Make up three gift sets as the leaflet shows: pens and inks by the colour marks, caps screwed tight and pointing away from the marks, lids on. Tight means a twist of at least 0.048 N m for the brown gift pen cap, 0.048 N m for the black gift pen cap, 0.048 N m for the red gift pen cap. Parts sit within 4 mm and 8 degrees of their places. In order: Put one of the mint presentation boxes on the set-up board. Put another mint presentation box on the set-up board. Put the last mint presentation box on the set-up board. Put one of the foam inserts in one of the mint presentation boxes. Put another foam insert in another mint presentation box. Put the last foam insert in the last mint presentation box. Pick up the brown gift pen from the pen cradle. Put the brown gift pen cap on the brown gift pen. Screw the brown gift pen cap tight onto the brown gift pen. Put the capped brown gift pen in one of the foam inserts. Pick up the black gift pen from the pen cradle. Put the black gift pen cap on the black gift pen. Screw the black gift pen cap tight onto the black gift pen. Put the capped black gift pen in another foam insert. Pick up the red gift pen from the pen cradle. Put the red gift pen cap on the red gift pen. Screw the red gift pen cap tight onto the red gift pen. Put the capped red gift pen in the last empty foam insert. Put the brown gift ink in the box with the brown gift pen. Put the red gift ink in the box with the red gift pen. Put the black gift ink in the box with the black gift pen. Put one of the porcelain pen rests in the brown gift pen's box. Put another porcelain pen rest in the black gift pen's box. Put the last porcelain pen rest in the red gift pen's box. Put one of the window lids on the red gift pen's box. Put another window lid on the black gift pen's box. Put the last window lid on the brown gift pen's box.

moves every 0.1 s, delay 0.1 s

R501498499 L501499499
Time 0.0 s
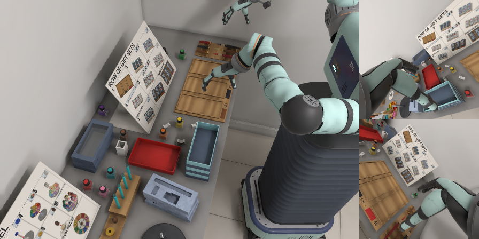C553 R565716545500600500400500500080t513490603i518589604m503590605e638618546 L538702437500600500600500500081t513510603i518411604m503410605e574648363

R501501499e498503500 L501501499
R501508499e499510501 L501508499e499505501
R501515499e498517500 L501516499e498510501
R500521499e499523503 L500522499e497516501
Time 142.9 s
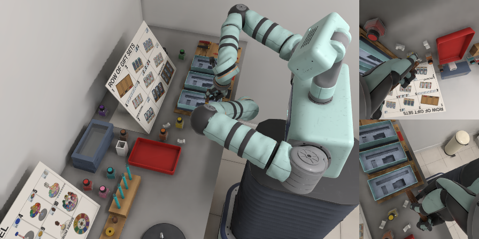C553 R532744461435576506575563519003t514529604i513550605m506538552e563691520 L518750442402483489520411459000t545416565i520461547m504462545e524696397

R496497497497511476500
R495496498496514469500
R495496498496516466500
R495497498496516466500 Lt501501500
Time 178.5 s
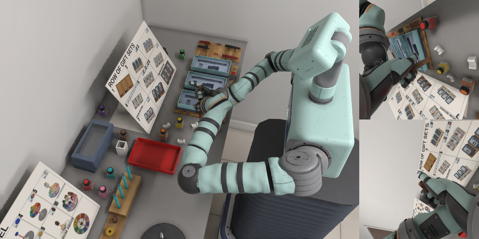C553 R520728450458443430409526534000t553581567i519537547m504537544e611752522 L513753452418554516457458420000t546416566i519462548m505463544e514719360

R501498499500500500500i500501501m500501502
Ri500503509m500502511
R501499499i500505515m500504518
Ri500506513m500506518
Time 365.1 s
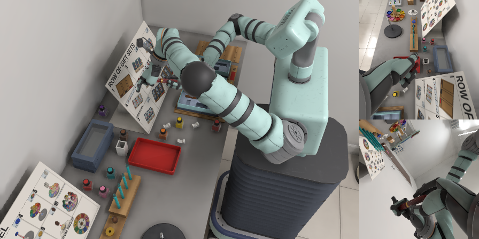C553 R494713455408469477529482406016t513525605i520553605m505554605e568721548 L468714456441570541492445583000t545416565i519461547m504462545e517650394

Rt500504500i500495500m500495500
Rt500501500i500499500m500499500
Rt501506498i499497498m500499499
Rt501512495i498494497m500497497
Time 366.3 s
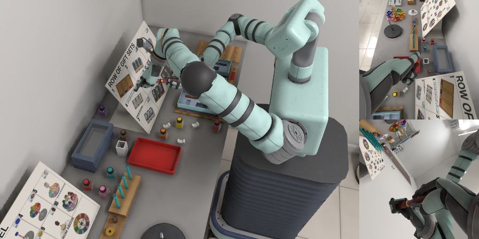C553 R494713455408469477529482406006t512529604i521549605m505548604e568721548 L468714456441570541492445583000t554419567i519459558m504459560e517650394

R493495497t503511496i498493498 Lt501501500i500499502m500500499
R491495496 Lt500501500m500500501
R491495496 Lm500500499
R493495497 Lt499500500i500500499m500500499
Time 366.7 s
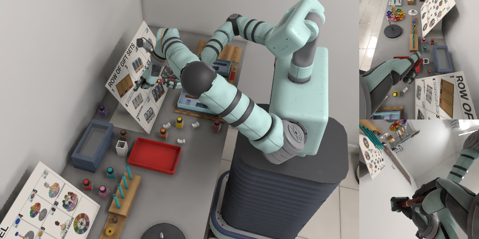C553 R491712454408469477530482406006t513530604i521550605m505548604e566721547 L468714456441570541492445583000t554420567i519458560m504459561e517650394

R497497498 Lt496498499i500500498m500500497
R500498498 Lt495497499i500500497m500500497
Lt495497499i500500497m500500497
Lt496498499i500500496m500500496
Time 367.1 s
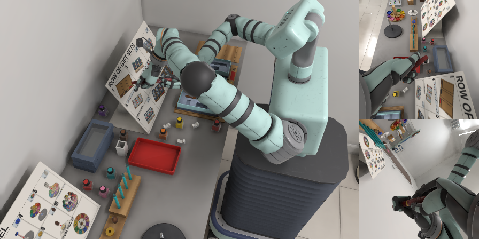C553 R489711454408469477529482406006t513530604i521550605m505548604e564720546 L468714456441570541492445583000t551418567i519458559m504459559e517650394

Li500500496m500500496
R500498499498500500500t502511496i498491497 L501498499503501501500i500500496m500500496
R500498499496499499500t502513496m500496498 L502496500510503503500t499500500i500500496m500499496
R500499498490497497500t502515495i497489496m499495498 L502494502519506505500m500499496
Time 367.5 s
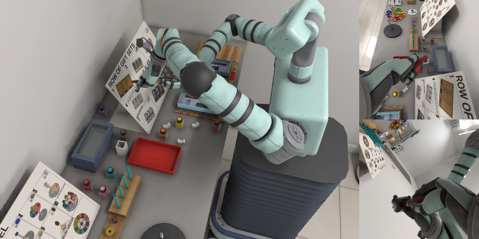C553 R489711454408469477530481406006t513530604i521550605m505548604e564721546 L468714457441569542492444582000t548416566i519459555m504460555e517650393

R500499498482494496500t503516494m499495497 L502492503528510507500t501501500i500499497m500499496
R500498498478492495500t503515494 L503489502534512509500t503501501i500499497m500499496
R500498498476492494500i498488495 L504488501536513510500t506502501i500499497
R500498499475492494500e494515488 L505488501536513510500t506503501i500499497m500499497
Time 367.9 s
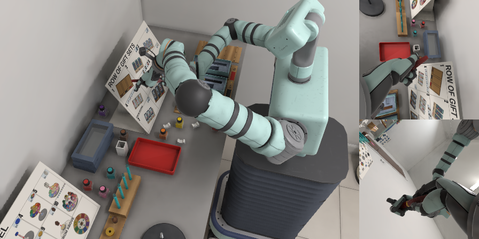C553 R489711454408469477536454419005t513531604i520550606m504547604e563727542 L468710460443536574511414549000t549417566i519460552m504461550e512653370

R501498500476492494500t502509497i498490496m501498499 L506488500536513509500i500499497m500499497
R501498500476492494500 L507488499536514509500m500499497
R500498499476492494500m500499500 L507489497536514510500i501499497m500498497
R500498499476493494500i498489496m500499500 L507489495537513510500m500498497
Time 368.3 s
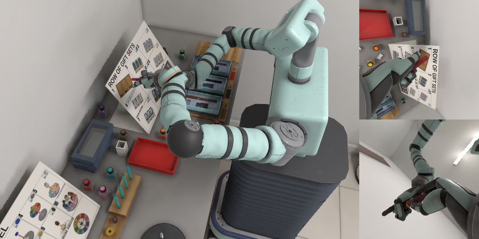C553 R489711454408469476539425447005t513530604i520551605m505546603e561734537 L471703461458485589527404496000t554419566i519461550m504462548e506674350

R500498499476493494500t501512496 L508490493537513510500i500499497m500498497
R500498500476492495500t501514495i498488496m500498500e496516482 L508492492535512509500i500499497m500498497
R500498500475492495500t502515494m500497499 L506494492530510508500
R500498500477493494500 L504497493522506507500t500500501
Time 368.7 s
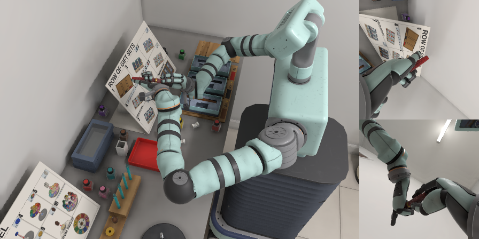C553 R489711453408469476536410477005t513530604i521550605m505547603e561740531 L473698459475442578532419450000t554420566i519462548m504463546e506703343

R500497500481494495500 L503499495
R501497501487496497500 L502500498
R501498501494499499500
hold
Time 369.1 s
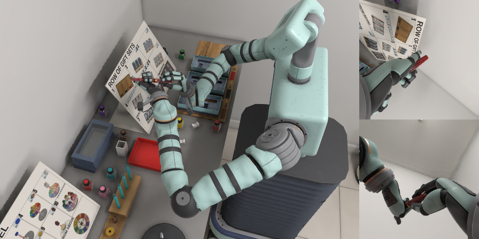C553 R489711453408469477530405507005t512530604i521549605m505546604e561746525 L474697456483428567533432435000t555420566i519462548m504463545e510722343

hold
R500498500500500500500t503512496i497491497m500498499
Rt501504499i499497499m500499500
Rt500499500i500501500m500501500
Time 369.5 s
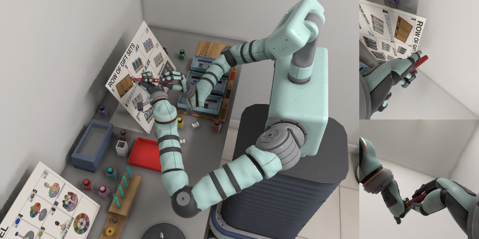C553 R488712453408469477530405509005t512530604i521550606m505546604e561746524 L473697456482427566533432434000t555420566i519462548m504463545e510723343

Rt500499500i500501500m500502500
Rt500499500i500502500m500503500
Rt500499499i500503499m500503500
R502498500t500496500i500507500m500506501
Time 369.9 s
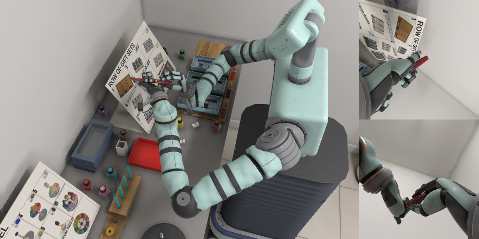C553 R488711453408469477530405509010t512527604i521551606m505548604e561746524 L474697456483427566533432434000t555420567i519462547m504463545e510723343

Rt501489500i500511500m500512501
Rt501487500i499509500m500512501
Rt501491500
Rt500498500i499502500
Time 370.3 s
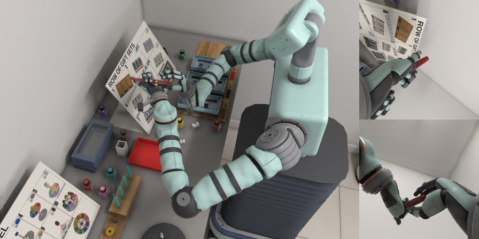C553 R488711453408469477530405509032t512516604i521561605m505560605e561746524 L474697456483427566533432434000t555420567i519462547m504463545e510723343

hold
R501498500501500500500
R501498500507502502500 L501499502495499499500
R501499500516505504500e498487513 L501500504488497497500
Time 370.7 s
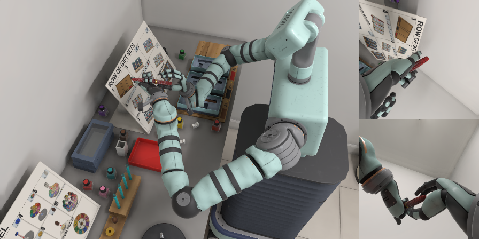C553 R488711453408469477530405507034t512516604i520563605m505562605e561746525 L474697456483428567533432435000t555420567i519462547m504463545e510723343

R502499501527509507500 L500503506479493494500e487429499
R502499501536512509500 L498505507472490492500
R502498501540514511500 L497505505468489492500
R501498501541514511500e502466526 L496506504466489491500
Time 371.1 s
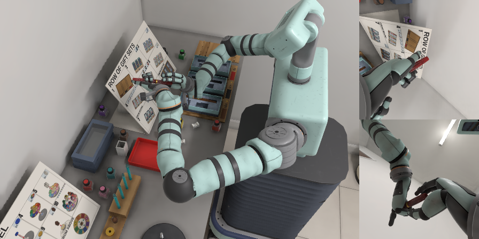C553 R488711453408469477538416460034t512516604i520563605m505562605e561738533 L472701460469455584532412465000t555420567i519462547m504463545e505696343

R501498501541513510500 L496506502466489491500
R501498500539512509500 L497506501466489491500e517427546
R502499500531510508500 L498507501466488491500e519441551
R502498500521507505500 L499507500466488491500e518456554
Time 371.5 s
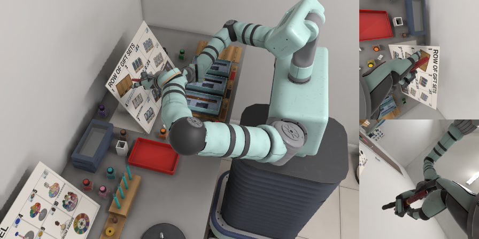C553 R488711453408468477534465413034t512516604i520563605m505562605e563724544 L469707460450510586520405523000t555420567i519462547m504463545e512655362

R501498500511503502500 L499507499466489491500
R501498499 L500508499466489490500
L501508498467489490500
L501507497469489491500
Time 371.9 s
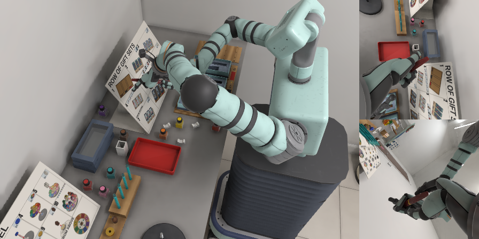C553 R488711454408469477532474409034t512516604i520563605m505562605e564722545 L468711458442550564504423563000t555420567i519462547m504463545e517646379

L502505498475492493500
L502504499482495495500
L502502499490497498500
hold
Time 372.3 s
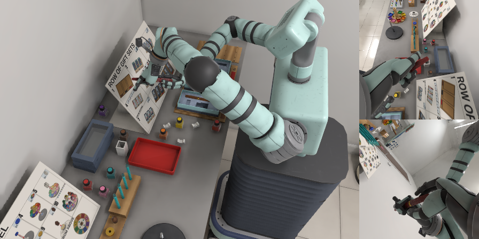C553 R488711454408469477532474409034t512516604i520563605m505562605e564722545 L468714456442573537490449585000t555420567i519462547m504463545e520648398

hold
hold
R501497498500501499500
R502496497500502498500 L501499499
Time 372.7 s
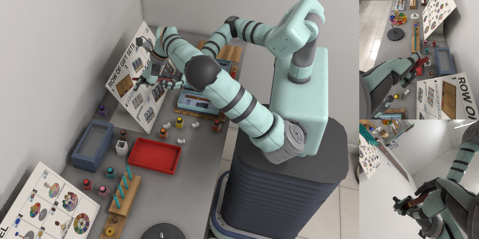C553 R488711454407470477531474409034t512516604i520563605m505562605e564722545 L468715456442573536490449586000t555420567i519462547m504463545e520648398

R503495496500502498500
R503496496500501498500
R502497497
hold
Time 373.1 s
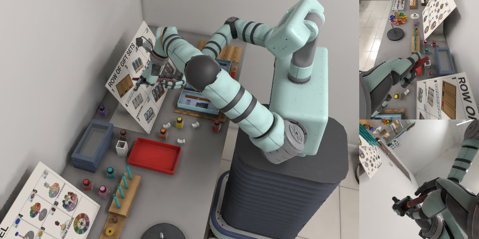C553 R489710453406472479529473408034t512516604i520563605m505562605e564723545 L468715456442573536490449585000t555420567i519462547m504463545e520648398

hold
Rt500503500i500497500m500498500
Rt500505500i500495500m500496500
Rt500505500
Rt500504500i500495500m500496500
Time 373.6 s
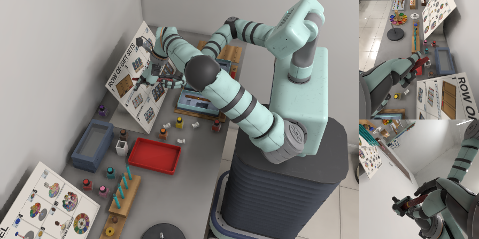C553 R489710453406472479529473408028t512519604i520559605m505560605e564723545 L468715456442573536490449585000t555420567i519462547m504463545e520648398

Rt500504500i500495500m500496500
Ri500495500m500496500
Rt500504500i500495500m500496500
Rt500504500i500495500m501496500
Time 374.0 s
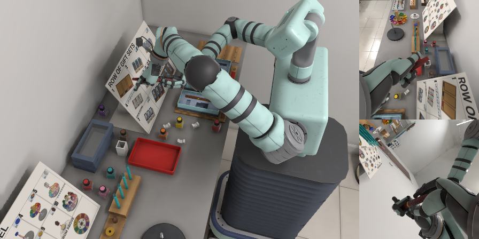C553 R489710453406472479529473408019t513523604i520554605m505555605e564723545 L468715456442573536490449585000t555420567i519462547m504463545e520648398

Ri500495500m501496500
Rt500504500i500495500m500496500
Rt500504500i500499500m500495500
Rt500501500i500498499m499500500
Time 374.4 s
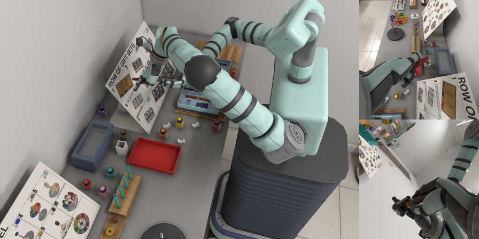C553 R489710453406472479529473408011t513526605i520549606m505550605e564723545 L468715456442573536490449585000t555420567i519462547m504463545e520648398

Rt501507498i499495498m500498499
Rt501513495i498491497m500496497
R501498499499500499500 L501498499502500500500
R501498499493498498500i498491497m500495498 L501497500509502502500e498497488
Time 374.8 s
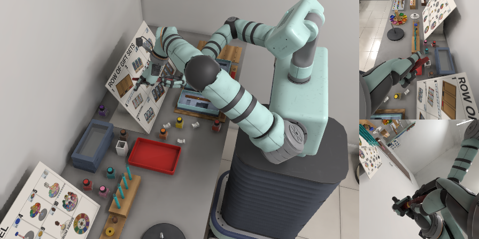C553 R489710453406472479529472408007t512529604i520549605m505548604e564723545 L468715456442573537490449585000t555420567i519462547m504463545e520648398

R501498498486496497500t502511497 L501495502518505504500
R501498498480494495500e497513491 L501492502526508506500
R501498497476493495500 L501490503532510508500
R501498498475493495500 L502489502534510509500
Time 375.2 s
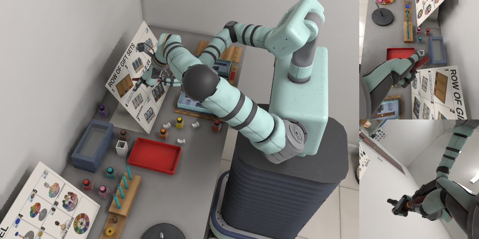C553 R489710453406473479533450420007t512529604i521548605m506548604e564727543 L468712459442554561500425566000t555420567i519462547m504463544e518646387

R501499499474493494500 L503489502535511508500
R501499500474493494500e497518484 L504489501535511508500
R501498500475493495500 L505489500535511508500
R501498499475493495500t503512496m499497499 L506490499534512508500
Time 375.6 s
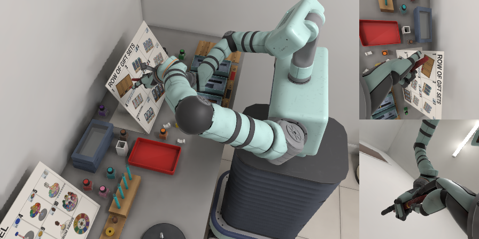C553 R489710453406473479534421450006t512528604i521548605m506547604e563735537 L469706461449508585517404520000t554420567i519462547m504463544e514651366

R501498499475493494500 L506490497534512509500
R500498499477494495500t504515495i498492497 L505491495531509508500
R500498499481495496500t504516494i498491497m500496498 L504492494526507507500
R501498500489497498500t504518493i498490496 L503495496516504505500
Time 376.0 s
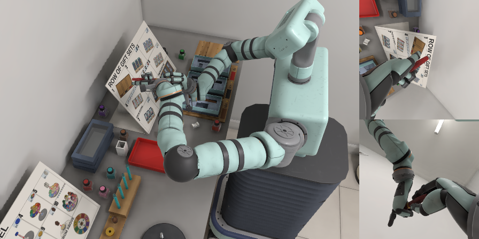C553 R489710452406473479530405488006t512528604i521548605m505547604e563745528 L472700459465460585527409468000t554420567i519462547m504463544e506683346

Rm500495498
Rt503515495i497491497m500497499
Rt503512496i497493497m500498499
Rt502509497i498494498
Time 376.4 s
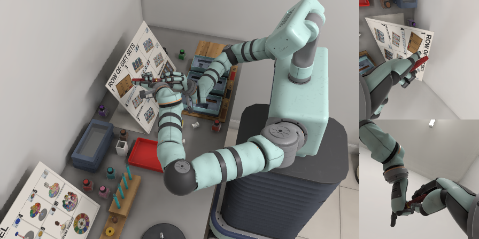C553 R489710452406473479530405491006t513529604i521548606m505547604e563746527 L472700459466456583528411464000t554420567i519462547m504463544e506687344

Rt501503499i500497499m500499500
Rt500500499i501500500m500501500
Rt500499500i501501500m500502500
Ri500502500m500503500
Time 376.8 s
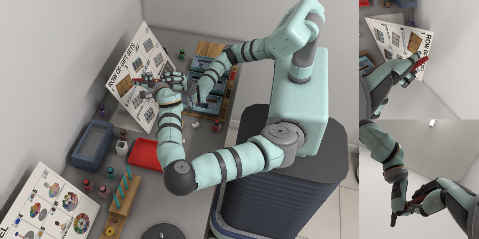C553 R489710452406473479530405491009t512526604i521548606m505547604e563746527 L472700459466455583528411463000t554420567i519462547m504463544e506687344

Rt500499500i500503500m500503500
Rt500496500i500507500m500506501
R501498500t500489500i500513500m500512501
Rt501488500i499511500m500511501
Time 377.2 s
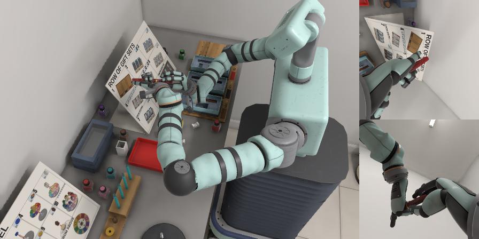C553 R489710452406473479530405491021t512521604i522555606m505554605e562746527 L472700459466455583528411463000t554420567i519462547m504463545e506688344

Rt500492500m500508500
Rt500499500
Rt500502500
R501498500501501501500
R501498500508502502500
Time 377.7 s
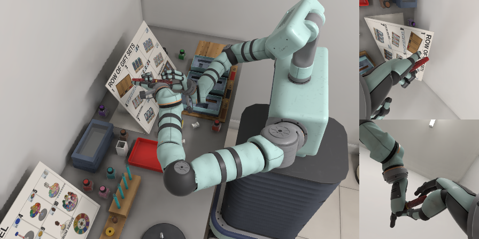C553 R489710452406473479530405491035t513515604i521562606m505562605e562746527 L472700459466455583528411463000t554420567i519462547m504463545e506688344

R501499500516505504500e498485514
R502499501527508506500
R501498500537511508500
R501498500541512509500
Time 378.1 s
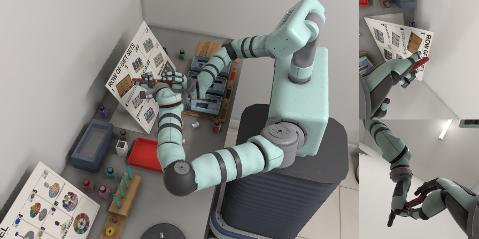C553 R489710452406472479533412466034t513516604i520562606m505562605e562740532 L472700459466455583528411463000t554420567i519462547m504463545e506688344

R501499501541512510500e501466525
R501498501541511510500
R501498500540511509500
R502498499532509506500
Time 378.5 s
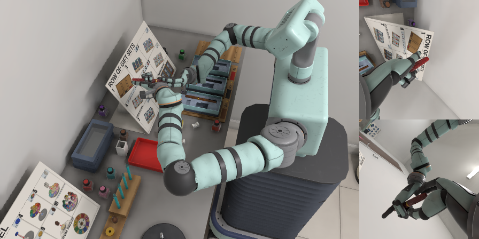C553 R489710453406472480530462412034t513516604i520562606m505562605e564724544 L472700459466455583528411463000t554420567i519462547m504463545e506688344

R502498499522506504500
R502498500511503502500
R501498500
hold
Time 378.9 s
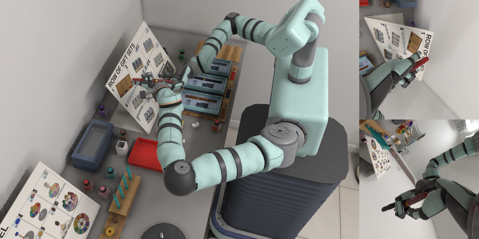C553 R489710453406472479524489404034t513516604i520562606m505562605e563718546 L472700459466455583528411463000t554420567i519462547m504463545e506688344

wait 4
R502498500
hold
hold
hold
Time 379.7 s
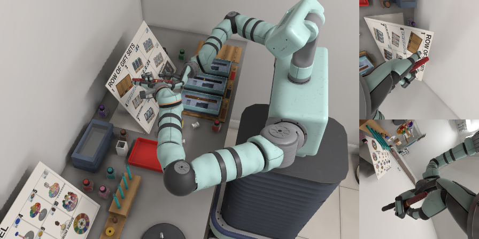C553 R489710453406473479524489404034t513516604i520562606m505562605e563717547 L472700459466455583528411463000t554420567i519462547m504463545e506688344

R502500499500501501500
R502501498500502501500
R502502498499502500500
R502501498499502500500
R502500498
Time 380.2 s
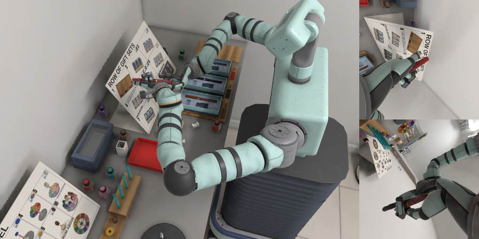C553 R489711452406472482522489403034t513516604i520562606m505562605e563718546 L472700459466455583528411463000t554420567i519462547m504463545e506688344

R502499499
hold
hold
Rt500503500i500496500m500498500
Rt500505500i500494500m500496500
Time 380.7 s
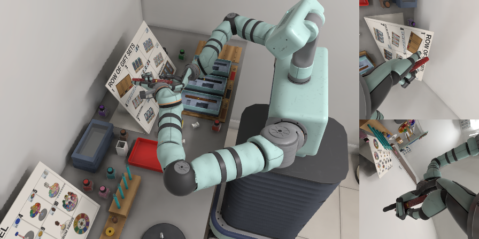C553 R489711452406472483521488403033t513516604i520562606m505562605e563718546 L472700459466455583528411463000t554420567i519462547m504463545e506688344

Rt500505500m500496500
Rt500505500i500494500m500496500
Rt500504500i500494500m500496500
Rt500504500i500494500m500496500
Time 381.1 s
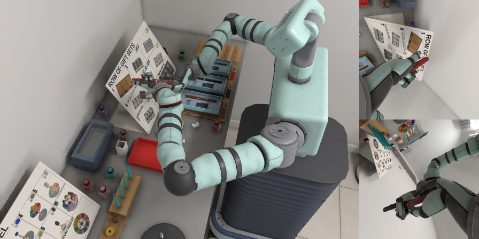C553 R489711452406472483521489403021t513522604i521554606m505557605e563718546 L472700459466455583528411463000t554420567i519462547m504463545e506688344

Rt500504500i499494500m500496500
Rt500504500i499494500m500496500
Rt500504500m500496500
Rt500504500i500499499m500496500
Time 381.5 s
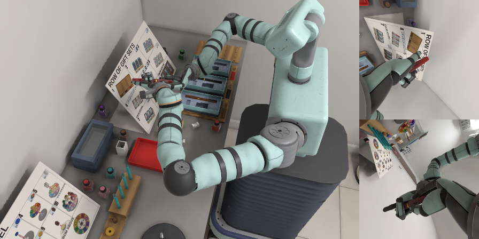C553 R489711452406472483521489403012t513526605i520549606m505553605e563718546 L472700459466455583528411463000t554420567i519462547m504463545e506688344

Rt500501500m500496500
Ri500498499
Rt500507498i499493499m500498499
Rt501514495i498490497m500496497
